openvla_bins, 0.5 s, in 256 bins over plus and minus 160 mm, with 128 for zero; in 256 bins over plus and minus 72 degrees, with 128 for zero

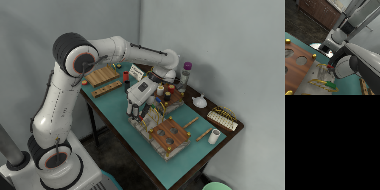R -11 102 919, -8 74 67, -81 35 -48, 9, tips 21 51 177, 34 81 178, 9 82 178, -14 60 80, -31 59 73. Base. Camera 808, 5 -73 -69

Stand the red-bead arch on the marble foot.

127 128 127 128 128 128 35 128 121 128 128 133 128 128 133 128 128 128 128 128 128 128 128 128 128
